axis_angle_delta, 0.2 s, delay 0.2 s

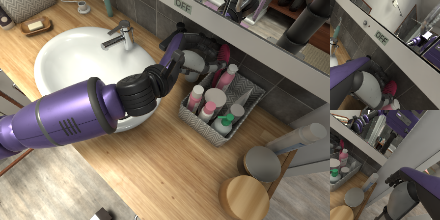R 919 -247 271, 0 0 -100, 100 0 0, 168, tips 26 -18 216, 37 182 218, 7 183 219, -22 184 213, -49 181 180. L 1098 186 185, 75 -57 -33, -57 -81 10, 40, tips 26 -49 218, 42 -116 220, 11 -114 219, -18 -75 98, -39 -73 89. Camera 648 45 660, 34 26 -90, 66 -75 3

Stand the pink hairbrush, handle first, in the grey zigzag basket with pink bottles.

right position: 0.0 0.0 0.0; rotation: 0.31 0.83 0.47 0.1; index: 0.0 0.0 0.0; middle: 0.0 0.0 0.0; ring: 0.0 0.0 0.0; little: 0.0 0.0 0.0
left position: 1.1 0.1 -1.0; rotation: -0.11 0.87 0.48 4.7; gripper: 2.5; thumb: 0.4 -2.8 -0.8; index: -0.3 1.7 -0.5; middle: 0.0 1.4 -0.6; ring: 0.0 0.0 0.0; little: 0.1 0.0 0.0
